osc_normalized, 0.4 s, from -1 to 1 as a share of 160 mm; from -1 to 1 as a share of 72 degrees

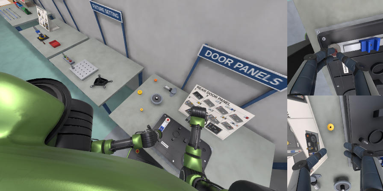R 500 -219 133, 0 0 -100, -91 42 0, 43, tips 0 -31 145, 12 30 147, -12 30 146. L 252 0 97, 1 0 -100, 81 -58 1, 4, tips 0 12 145, 12 -9 147, -12 -10 146. Base. Camera 96 25 930, 49 20 -85, 37 -93 0

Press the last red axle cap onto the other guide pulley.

[0.000, 0.000, 0.000, 0.000, 0.000, 0.000, 0.30, 0.000, 0.000, 0.000, 0.000, 0.000, 0.000, 0.000, 0.000, 0.000, -0.006, 0.006, -0.079, 0.000, 0.000, 0.000, 1.00, 0.000, -0.031, -0.006, 0.000, 0.015, -0.007, 0.000, 0.005, 0.001, 0.000, 0.000, 0.000]
